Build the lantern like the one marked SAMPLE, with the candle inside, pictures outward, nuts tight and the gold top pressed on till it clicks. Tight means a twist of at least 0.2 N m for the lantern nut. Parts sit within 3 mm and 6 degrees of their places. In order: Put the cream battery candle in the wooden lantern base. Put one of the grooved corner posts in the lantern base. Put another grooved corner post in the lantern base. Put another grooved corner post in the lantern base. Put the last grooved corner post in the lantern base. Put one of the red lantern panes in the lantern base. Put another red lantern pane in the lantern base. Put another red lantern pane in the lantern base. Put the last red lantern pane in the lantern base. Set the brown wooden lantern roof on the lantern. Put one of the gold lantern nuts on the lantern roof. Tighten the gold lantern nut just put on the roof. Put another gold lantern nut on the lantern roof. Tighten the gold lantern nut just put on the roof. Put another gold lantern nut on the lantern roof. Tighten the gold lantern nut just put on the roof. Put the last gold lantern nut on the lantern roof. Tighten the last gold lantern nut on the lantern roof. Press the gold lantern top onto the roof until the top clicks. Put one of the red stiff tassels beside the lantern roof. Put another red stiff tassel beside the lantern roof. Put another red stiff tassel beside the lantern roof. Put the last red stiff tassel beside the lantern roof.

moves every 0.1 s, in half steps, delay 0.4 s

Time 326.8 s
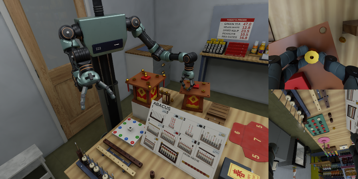C531 R449601394528583451587500550126t500425646i512574647m488574647e406613468 L588651492500600500449500586015t500516645i512483646m488484647e543602558

L499498501500618500500t500491497m500510497
L499498501499616499500t500490496i500509497m500511496
L499496501499616499500t500489496i500510497
L499496501500616500500
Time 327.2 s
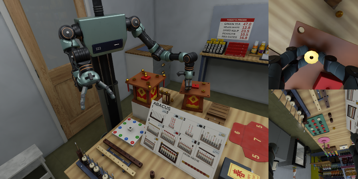C531 R449601394528583451587500550126t500425646i512574647m488574647e406613468 L589651492500600500529500596015t500516645i512483646m488484647e543602558

L500498500501616499500m500511496
L497498500501618499500t500488495
L497496500500616500500t500492497i500506498m500508497
L497498500500616500500t500498499i500502499m500502499
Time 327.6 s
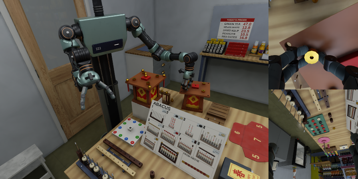C531 R449601394528583451587500550126t500425646i512574647m488574647e406613468 L589651492500600499585500552015t500516645i512484646m488484647e544602558

L497498500500604500500t500501500i500499500m500499500
L497496503500564500500t500502500i500498500m500498500
L499498501500526500500t500503500i500497500m500497500
L499498501t500504500i500495500m500495500
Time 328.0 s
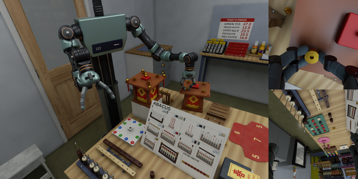C531 R449601394528583451587500550126t500425646i512574647m488574647e406613468 L589651492500600500592500462015t500516645i512484646m488484647e543602556

Lt500507500i500495500m500493500
Lt500505500i500496500
L496498501500478500500m500497500
L497498503499434499500
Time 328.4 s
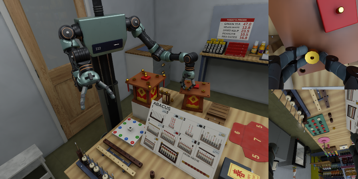C531 R449601394528583451587500550126t500425646i512574647m488574647e406613468 L589651492500600500571500429020t500519645i512482646m488482647e543602556

L499498504499400499500
L499496504500386500500
L497496503500386500500
L497498503500386500500
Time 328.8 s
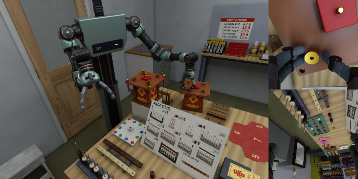C531 R449601394528583451587500550126t500425646i512574647m488574647e406613468 L589651492500600500578500437032t500525645i512477647m488475647e543602556

L499498504500386500500
L496498504500384500500
L496498504500382500500
L494498503500386500500
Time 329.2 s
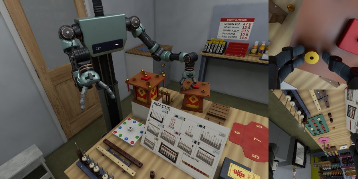C531 R449601394528582451587500550126t500425646i512574647m488574647e406613467 L589651492500600500600500503032t500525645i512476647m488475647e543602557

L496496501500386500500
L496496501500386500500
L496496501499386499500
L496498501499384499500
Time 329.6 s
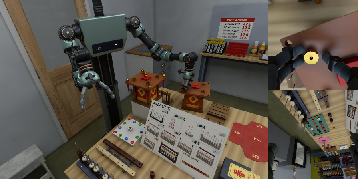C531 R449601394528583451587500550126t500425646i512574647m488574647e406613467 L589651493500600500564500577032t500525645i512476647m488475647e543602557

L496498501500384500500
L494498500500384500500
L496496499500384500500
L496498499500384500500
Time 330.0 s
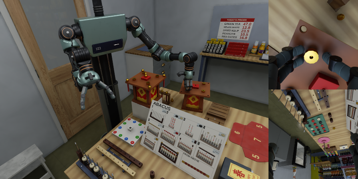C531 R449601394528583451587500550126t500425646i512574647m488574647e406613467 L588651493500600500488500599032t500525645i512476647m488475647e543602558

L496498499500382500500
L496498499500386500500
L499496499500386500500
L499496499500384500500
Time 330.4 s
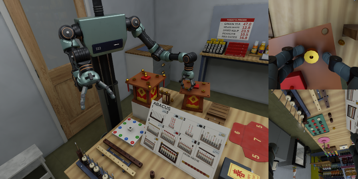C531 R449601394528583451587500550126t500425646i512574647m488574647e406613467 L588651492500600500419500558032t500525645i512476647m488475647e543602558

L499498499500384500500
L499498499500384500500
L500498500499386499500
L500498500499384499500
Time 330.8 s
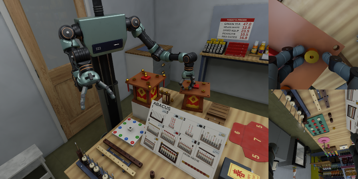C531 R449601394528583451587500550126t500425646i512574647m488574647e406613467 L588651492500600500402500478032t500525645i512476647m488475647e543603557

L499498501500386500500t500495500i500505500m500506499
L499496501500384500500
L499498501500408500500t500495500i500505500m500506500
L499498501500448500500t500495500i500505500m500505500
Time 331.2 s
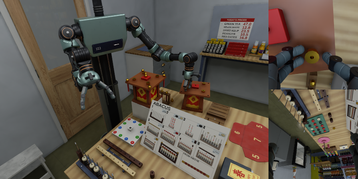C531 R449601394528583451587500550126t500425646i512574647m488574647e406613467 L588651491500600500451500413032t500525645i512476647m488475647e543603556

L499498501t500496500i500505500m500505500
Lt500497499i500502499m500502499
Lt500493497i500505498m500505498
L499498501500522500500t500488495i500509497m500508497
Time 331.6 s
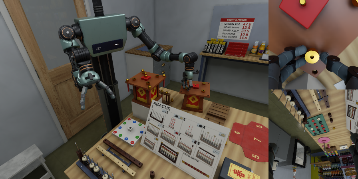C531 R449601394528583451587500550126t500425646i512574647m488574647e406613467 L589651491500600500530500405021t500520645i512481647m488481647e543602556

L497496500500564500500i500509497m500508497
L496496501500600500500t500488495i500510496m500509497
L494496503500614500500
L494496503500616500500t500489496
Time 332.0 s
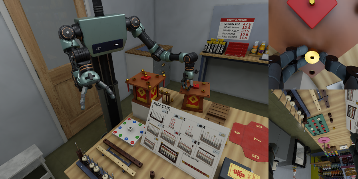C531 R449601394528583451587500550126t500425646i512574647m488574647e406613467 L589651491500600500532500405018t500518645i512483646m488483646e543602556

L494496503499616499500i500509497
L496496504499618499500
L496496504500618500500
L496496504500614500500
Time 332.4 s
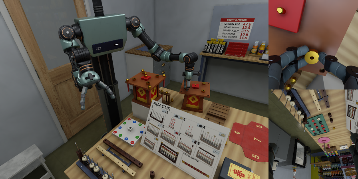C531 R449601394528583451587500550126t500425646i512574647m488574647e406613467 L588651491500600500474500404015t500516645i512484646m488484646e543603556

L496496504500614500500
L497496506500616500500
L497496506500614500500
L499496504500616500500
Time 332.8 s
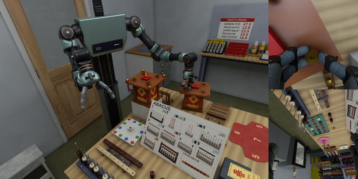C531 R449601394528583451587500550126t500425646i512574647m488574647e406613467 L588651492500600500410500456015t500516645i512484646m488485646e543603557

L499496504500616500500
L499496504500618500500
L499496504500618500500
L500496503500616500500
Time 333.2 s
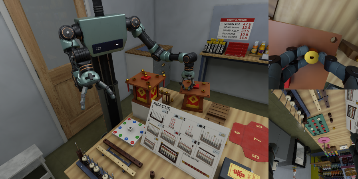C531 R449601394528583451587500550126t500425646i512574647m488574647e406613467 L588651492500600500406500535015t500516645i512484646m488484646e543603557

L500496503500616500500
L500496503499616499500
L500496503499618499500
L501496501500616500500
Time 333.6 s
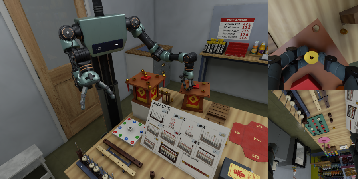C531 R449601394528583451587500550126t500425646i512574647m488574647e406613467 L588651492500600500474500596015t500516645i512484646m488484646e543602558

L500496500500616500500
L500496500500618500500
L500496500500616500500
L497496500501616499500
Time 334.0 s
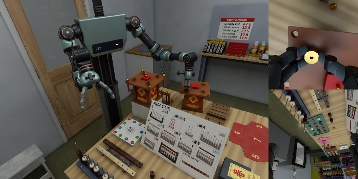C531 R449601394528583451587500550126t500425646i512574647m488574647e406613467 L589651492500600500544500590015t500516645i512484646m488484646e543602558

L497496500499614499500
L497496500500616500500t500494498i500506498m500505498
L497496500500616500500t500499500i500501500m500501500
L497496500500596500500t500501500i500499500m500499500
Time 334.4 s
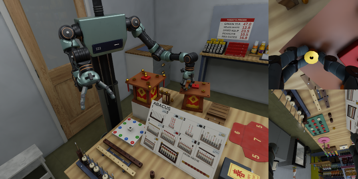C531 R449601394528583451587500550126t500425646i512574647m488574647e406613468 L589651492499600500596501527015t500516645i512483646m488484646e543602557

L497498500500552500500t500502500i500497500m500497500
Lt500503500i500496500m500496500
L497498503t500506500i500494500m500494500
L497498503499500499500t500506500
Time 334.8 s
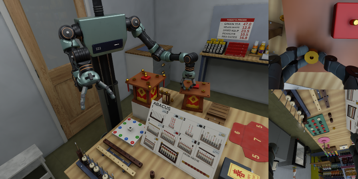C531 R449601394528583451587500550126t500425646i512574647m488574647e406613467 L589651492500600500585500448016t500517645i512483646m488484646e543602556

hold
hold
L499496501500454500500t500501500
L499496501500408500500
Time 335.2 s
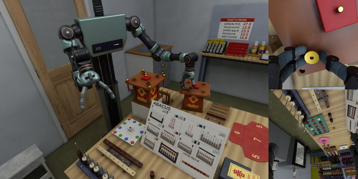C531 R449601394528583451587500550126t500425646i512574647m488574647e406613468 L589651492500600500571500430024t500520645i512479647m488479647e543602556

L500498503500386500500
L499498504500384500500
L497498506500382500500
L496496504500384500500
